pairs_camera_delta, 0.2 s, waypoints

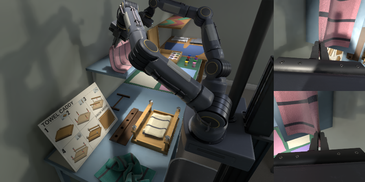R 9 -427 1207, -47 61 64, -79 -62 1, 5. L -123 -267 957, -39 52 76, 78 62 -3, 4. Base. Camera 794, 0 -84 -54

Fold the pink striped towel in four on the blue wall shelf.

R: position x=-26 y=+21 z=+28 rotation rx=+0.4 ry=-0.9 rz=+1.7 grip=+2 | L: position x=-26 y=+22 z=+28 rotation rx=+1.1 ry=-1.0 rz=+1.5 grip=-3 | base forward=+0 left=+1 turn_left=+0.0
